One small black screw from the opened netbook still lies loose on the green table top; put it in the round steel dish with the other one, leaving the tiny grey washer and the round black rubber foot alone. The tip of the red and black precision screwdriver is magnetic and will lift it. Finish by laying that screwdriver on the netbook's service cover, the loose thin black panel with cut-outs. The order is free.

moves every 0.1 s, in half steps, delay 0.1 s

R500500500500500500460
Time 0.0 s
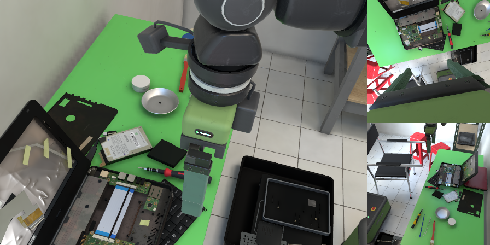C547 R514605328500600500527500596110e539538330

R500500506500500502460
R498500514500498504460
R496500534502498508460
R494498556504496514460
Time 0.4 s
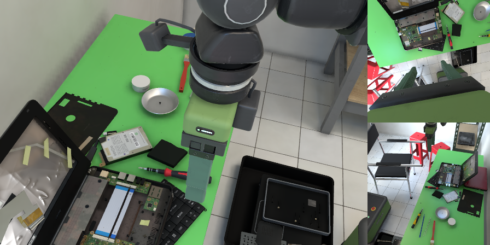C547 R514605329498600500527500596069e540538331

R492496584504494522473
R490492606506492528500
R488488620506492532500
R486484624508492534500
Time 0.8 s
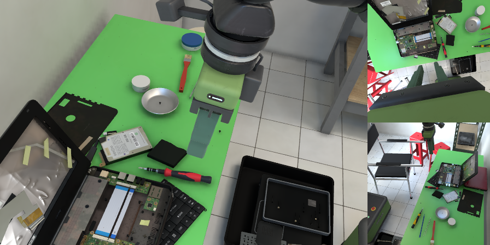C547 R513604344486599503523501597034e546538340

R488482616508492532500
R490482602508492528500
R494484578506494522500
R496488554504496514500
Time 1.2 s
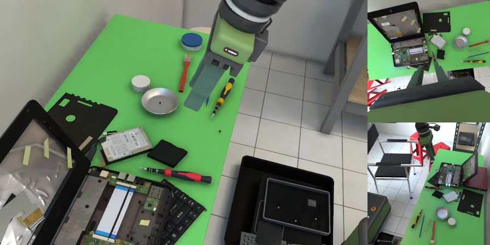C547 R511601363468595505518500598034e557538356

R498492530502498508500
R498496514
hold
hold
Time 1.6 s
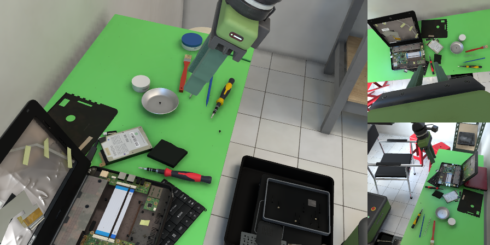C547 R511600368463593506517500599034e560538361

hold
R500500500
R500506500e502506498
R500516500e502516500
R500528500e502530500
R500542500e502540500
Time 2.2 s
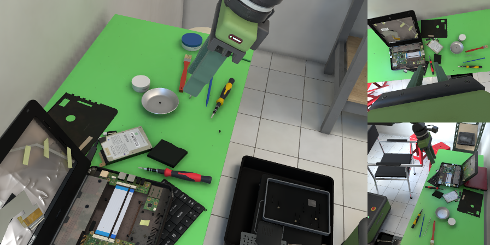C547 R511601368464593506517500599034e560539361

R500554500e498550500
R500564500e494556500
R500568500e494556500
R500568500500500502500e494556500
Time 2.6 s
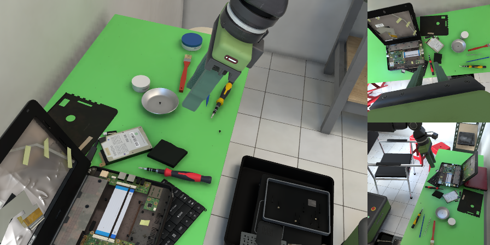C547 R511610368464593506517500599034e560546361

R500568500e496556500
R500566500e498556500
R500566500e498556500
R500564500e500556500
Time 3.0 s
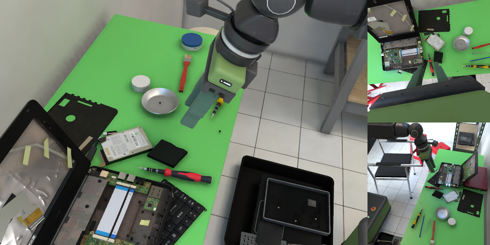C547 R511620368465593506517500599034e559556362

R500564500e500556500
R500566500e498556500
R500566500e498556500
R500568500e496556500
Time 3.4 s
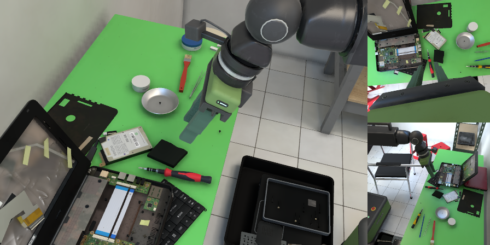C547 R511630368465593506517500599034e560566362

R500566500e498556500
R500564500e500556500
R500566500e500556500
R500566500e498556500
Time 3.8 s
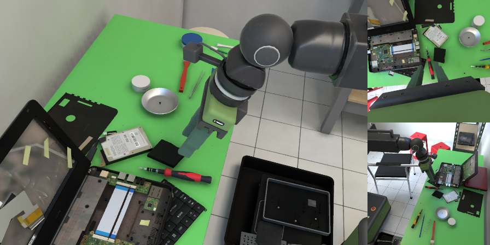C547 R511640368465593506517500599034e560576362

R500566500e498556500
R500562500e502556500
R500554500e508556498
R500542500e508544498
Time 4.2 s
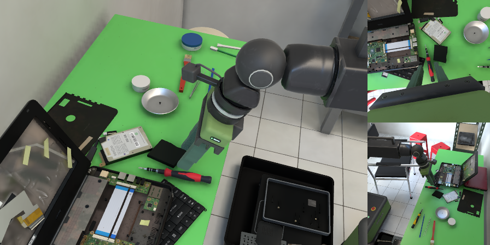C547 R511650368464593506517500599034e560586362

R500526500e504528498
hold
hold
hold
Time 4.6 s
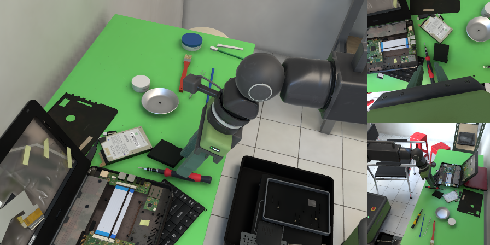C547 R511655368463593506517500599034e561593361

hold
R500508500e500508500
R500524500e500524500
R500542500e498540500
R498552500e498552500
R498550500e500550500
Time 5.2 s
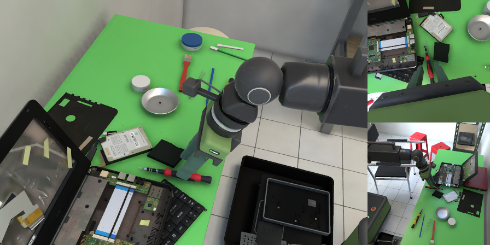C547 R511658368463593506517500599034e561596361

R500534500e500534500
hold
hold
hold
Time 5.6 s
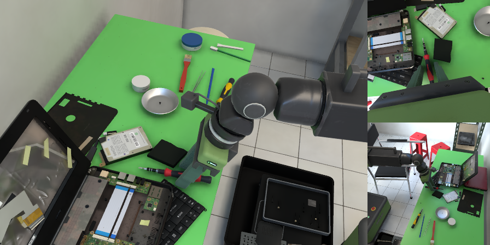C547 R511665368463593506517500599034e561602361

hold
R500500500500500500497
R500500500500500500496
R500500500500500500497
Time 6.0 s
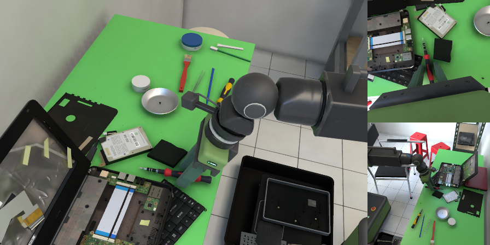C547 R511664368463593506517500599030e561602361

hold
R500500500500500500497
hold
R500500500500500500497
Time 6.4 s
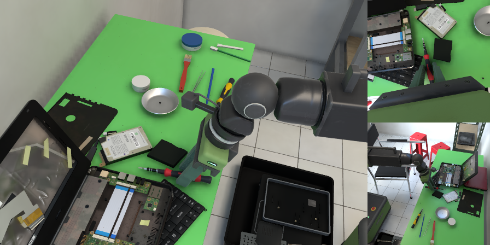C547 R511664368463593506517500599025e561602361

hold
R500500500500500500497
hold
R498500500500500500497
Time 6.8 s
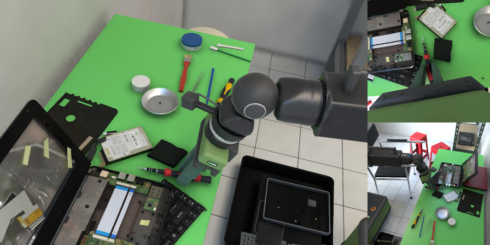C547 R511664368463593506517500599019e561602361

hold
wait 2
R500498500
R500488500e502488500
R500470502e502472500
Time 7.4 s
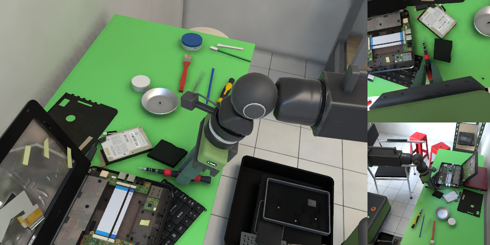C547 R511664368463593506517500599018e560602361

R500452502e504456500
R500440502e504446500
R500440500e502444498
R500450500e500452498
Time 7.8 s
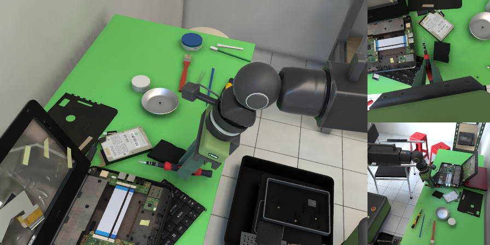C547 R511658368463593506517500599018e560596361

hold
hold
hold
R500500500
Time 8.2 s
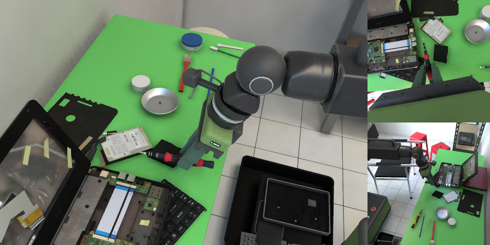C547 R511652368463593506517500599018e560589361

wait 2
R510500506
R520500512500500498500
R542502526
R562504540500500494500
